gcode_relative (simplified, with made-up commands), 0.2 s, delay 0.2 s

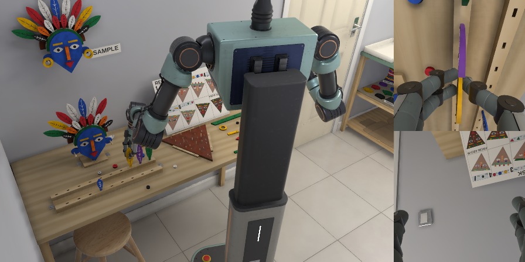R 527 -238 1225, 77 19 -60, -15 98 12, 126, tips 0 -75 146, 12 74 147, -12 74 147. L 338 458 880, -9 24 -97, -94 -34 0, 2, tips 0 9 146, 12 -9 147, -12 -10 147. Base. Camera -1028 451 1979, 79 -18 -58, -22 -98 1

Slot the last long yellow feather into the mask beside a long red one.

T1 G91 G1 X-0.1 Y0.3 Z0.1
T2 G91 G1 X16.4 Y3.2 Z20.1 A3.7 B1.2 C0.0 S0.0
T2 M100 (thumb) 0.0 -14.2 -7.5
T2 M100 (index) 0.0 10.9 -5.5
T2 M100 (middle) 0.0 10.5 -4.6
